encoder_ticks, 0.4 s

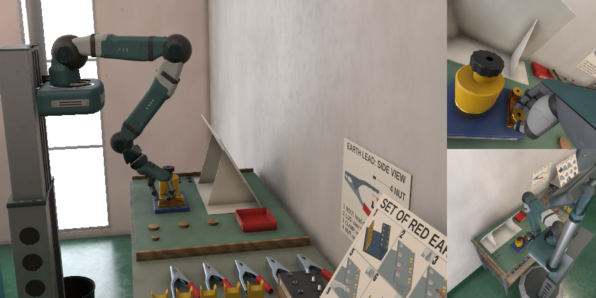R joints 13 83 136 -77 17, 331 -39 63, 9 16 -98, 89 -46 0, 17, tips 6 31 123, 24 61 126, 5 63 125. Torso joints 875. Base. Camera 204 -1802 685, 19 95 -25, 98 -19 -1
2200,2990,3595,1168,2246,17,6,31,123,24,61,126,5,63,125,875,0,0,2048

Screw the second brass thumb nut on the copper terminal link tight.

2211,3005,3592,1147,2317,1,25,69,104,20,39,116,5,44,116,875,0,0,2048
